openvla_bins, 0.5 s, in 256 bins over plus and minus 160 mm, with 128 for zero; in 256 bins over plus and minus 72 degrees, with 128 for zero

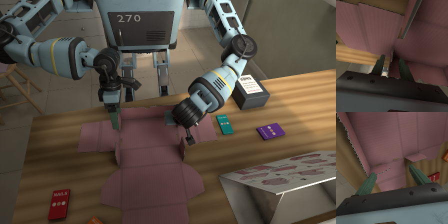R -186 19 738, 0 83 56, 13 55 -82, 90. L 35 30 800, -9 13 99, -99 7 -10, 38. Base. Camera 683, 3 -64 -77

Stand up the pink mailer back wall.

128 128 128 128 128 128 210 137 149 58 115 129 126 96 128 128 128
